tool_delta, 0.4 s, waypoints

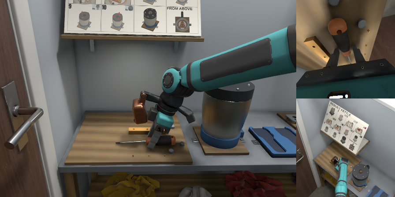R 22 423 604, -34 94 -1, 5 0 -100, 42. Base. Camera 451, 1 41 91, 100 -3 0

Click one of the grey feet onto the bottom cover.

R494500478500501501500
